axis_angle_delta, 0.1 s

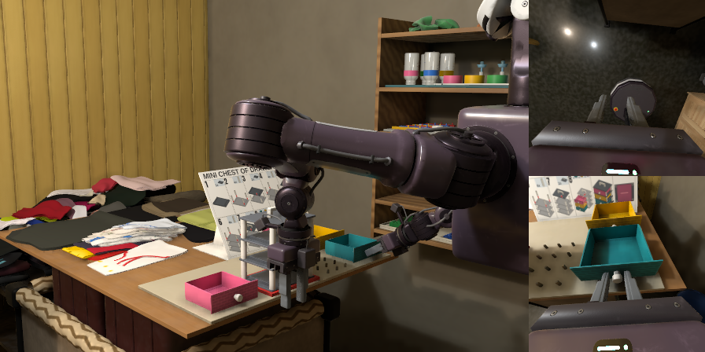R 637 -394 36, 84 -1 -55, 0 -100 0, 26. L 411 213 116, 0 0 -100, 0 -100 0, 36. Base. Camera -321 1008 554, 71 -69 -17, -70 -72 0

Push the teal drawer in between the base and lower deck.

right position: 0.0 0.0 0.0; rotation: -0.63 -0.60 -0.50 0.1; gripper: 0.0
left position: 0.0 0.0 0.0; rotation: -0.69 -0.72 -0.05 0.1
base: 0.0 0.0 0.0
